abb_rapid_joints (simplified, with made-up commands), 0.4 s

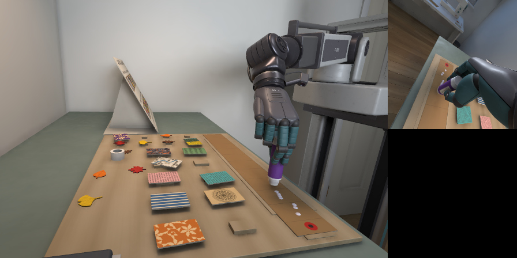R joints -24 84 88 30 -59 -54, 593 338 942, -1 0 -100, 38 93 0, 19, tips 15 27 121, 24 62 123, 6 60 122, -8 28 64, -17 31 57. Torso joints 706. Base. Camera 908 666 1100, -36 -90 -26, -93 36 5
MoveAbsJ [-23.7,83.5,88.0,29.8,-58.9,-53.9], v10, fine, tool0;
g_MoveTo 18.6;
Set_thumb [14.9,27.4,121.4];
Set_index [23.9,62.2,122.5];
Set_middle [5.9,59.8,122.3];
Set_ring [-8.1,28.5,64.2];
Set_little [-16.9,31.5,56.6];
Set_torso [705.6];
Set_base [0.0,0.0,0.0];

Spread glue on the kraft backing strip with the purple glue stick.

MoveAbsJ [-20.5,82.7,73.6,31.1,-60.0,-57.5], v150, fine, tool0;
g_MoveTo 3.7;
Set_thumb [15.9,40.5,118.3];
Set_index [22.0,55.0,120.5];
Set_middle [5.9,54.7,120.3];
Set_ring [-7.7,28.9,63.1];
Set_little [-15.7,30.8,58.2];
